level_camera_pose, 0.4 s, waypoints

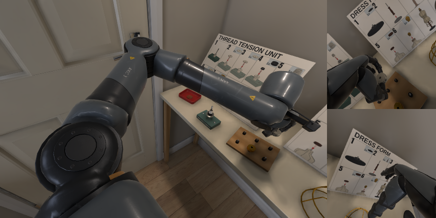R 513 244 155, 0 100 0, 98 0 22, 96, tips 17 -13 122, 29 106 123, 6 107 125, -18 107 121. L 373 385 305, 0 100 -1, -90 -1 -44, 14, tips 17 -26 108, 26 -67 108, 6 -45 64, -13 -42 57. Camera 471, 0 67 74, 100 0 0
R628561289500600500598500522096t500500500i500500500m500500500r500500500 L593596326500600499410499456014t500500500i500500500m500500500r500500500

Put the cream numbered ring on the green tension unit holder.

L564591349500600499418499443000t501494498i500505498r500501501
